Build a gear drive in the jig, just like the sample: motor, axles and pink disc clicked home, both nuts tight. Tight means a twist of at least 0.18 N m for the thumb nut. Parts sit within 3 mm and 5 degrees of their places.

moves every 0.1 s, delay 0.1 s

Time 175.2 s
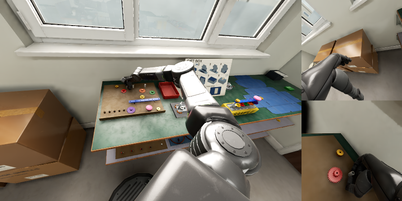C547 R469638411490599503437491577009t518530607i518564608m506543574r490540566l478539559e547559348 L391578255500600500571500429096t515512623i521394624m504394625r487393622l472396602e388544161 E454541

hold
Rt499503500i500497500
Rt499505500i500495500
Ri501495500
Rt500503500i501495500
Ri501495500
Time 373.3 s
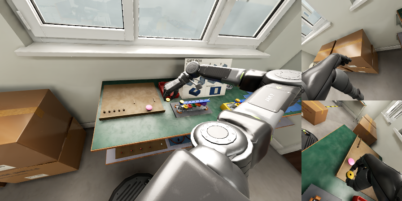C547 R545611360500600501403500478010t515530624i515565626m506544569r490540561l479540555e611541311 L391578255500600500571500429096t515512623i521394624m504394625r487393622l472396602e387544162 E454541

R551490508500498500500m500500497r500501497l500501498
R551490508
R551491508500499499500m500500497r500501498l500501498
R552491508500499499500
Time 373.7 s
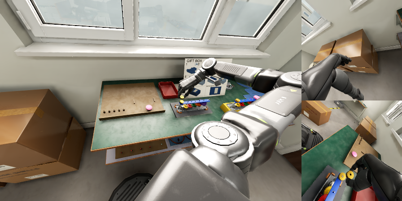C547 R568607364500600501403500476010t515530624i515565626m506544566r490541558l478541553e615538305 L391578255500600500571500429096t515512623i521394624m504394625r487393622l472396602e387544162 E454541

R551491508499498499500m500501498r500501499l500501498
R552490508
R550490508500499499500
R551490508i502487496m500501499r499501499
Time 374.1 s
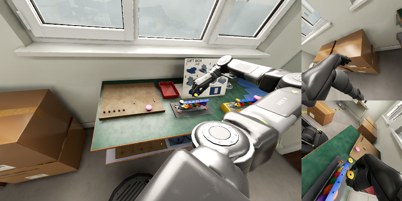C547 R590604367500600500403500474010t515530624i515565626m506545563r490542557l478542551e615538303 L391577255500600500571500429096t515512623i521394624m504394625r487393622l472396602e387544162 E454541

R551492508500499499500
R549500507
R545509507500499499500
R531519505
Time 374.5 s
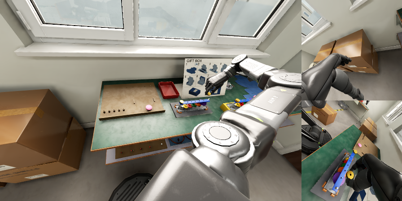C547 R611602370500600501404500473011t515529624i515564625m506545562r490543556l478542550e613541308 L391577255499600500571500429096t515512623i521394624m504394625r487393622l472396602e387544162 E454541

R516524503500499499500
R505518502
R501508501
R499502499
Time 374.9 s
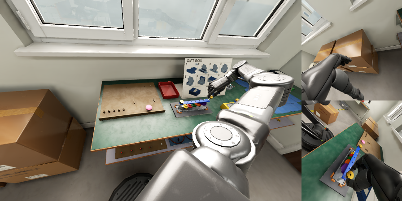C547 R618610371500600500404500472011t515529624i515564625m506545562r490543556l478542550e609547315 L391577255499600500571500429096t515512623i521394624m504394625r487393622l472396602e387544161 E454541

hold
hold
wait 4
R498498500
hold
